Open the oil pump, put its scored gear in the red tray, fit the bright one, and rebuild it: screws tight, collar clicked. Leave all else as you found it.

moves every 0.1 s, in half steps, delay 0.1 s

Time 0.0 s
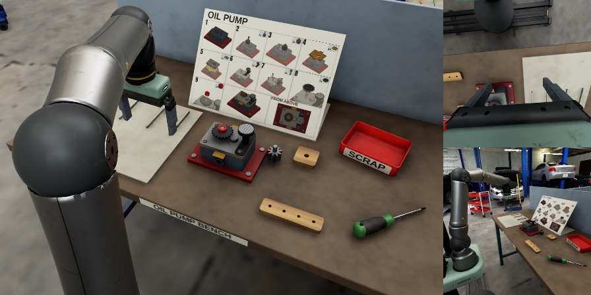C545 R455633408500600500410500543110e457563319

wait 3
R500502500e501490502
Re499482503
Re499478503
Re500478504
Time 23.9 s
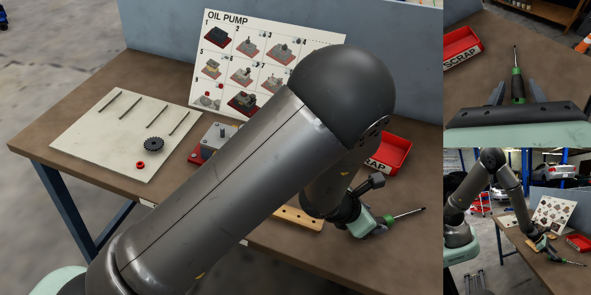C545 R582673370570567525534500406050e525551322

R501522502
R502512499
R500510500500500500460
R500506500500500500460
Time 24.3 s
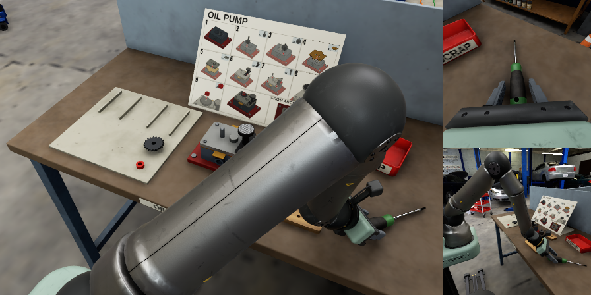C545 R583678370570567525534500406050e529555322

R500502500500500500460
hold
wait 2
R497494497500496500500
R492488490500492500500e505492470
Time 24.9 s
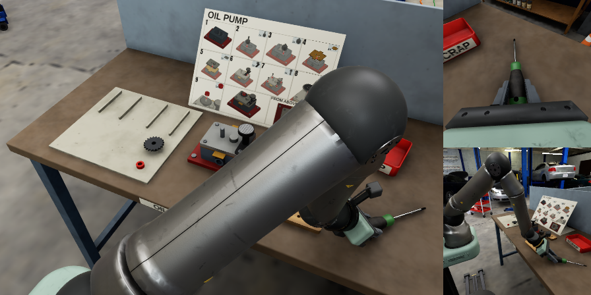C545 R583679370570567525534500406032e529556322

R486486480500482500500e513492441
R478492472502472499500e517494424
R470494467502464499500e521500406
R466496464500462500500e518502398
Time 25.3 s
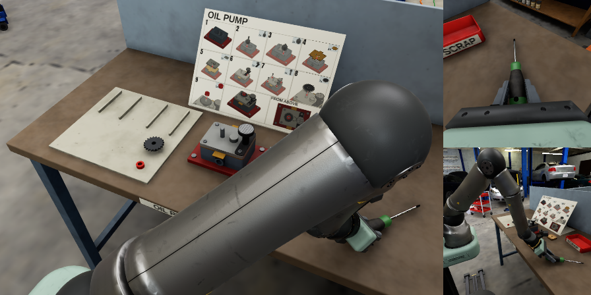C545 R579677366566567534546500411032e532554312

R468500461500462500500
R466502462502464499500
R470502467502468499500
R476504473500474500500
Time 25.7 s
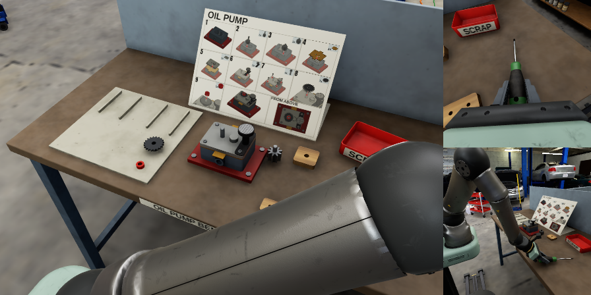C545 R572676358554567551569500427032e534555291

R484508482500482500500
R490508487500488500500
R495508493
R497508499501498502500
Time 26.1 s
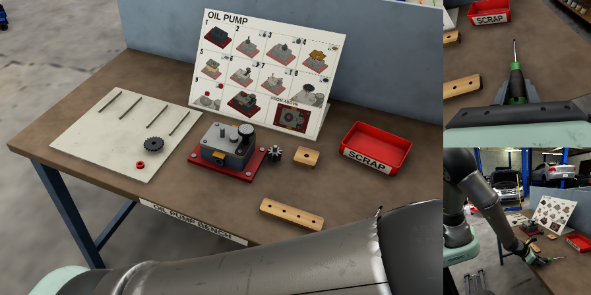C545 R568678354546567558579499438032e534557281

hold
R500500500500500500515
R500500500
hold
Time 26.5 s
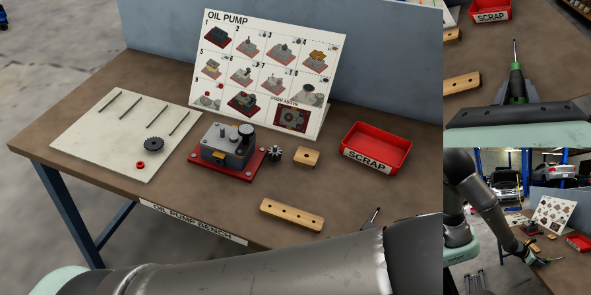C545 R568679353545567559579500439038e535558280

hold
hold
hold
R500500500505500496500
R500500500512500491500
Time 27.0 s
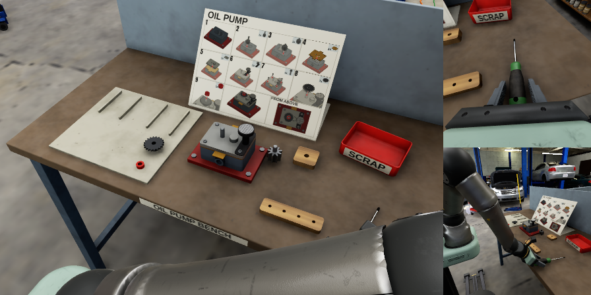C545 R568679353545567559579500439047e535558280

R503498501520500486500
R503498503527500481500
R501498502532500477500e527582444
R501498502535500473500
